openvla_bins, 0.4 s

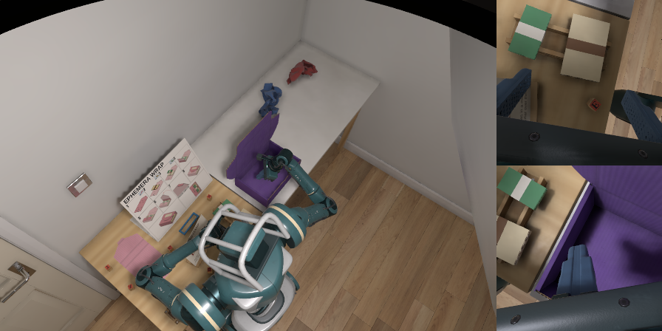R 53 55 1710, -51 44 74, -2 -87 50, 0. L -93 283 1574, 29 5 96, 82 50 -28, 110. Base. Camera 2461, 2 -50 -86

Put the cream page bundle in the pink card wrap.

128 128 128 128 128 128 0 156 111 169 128 128 128 255 128 128 128
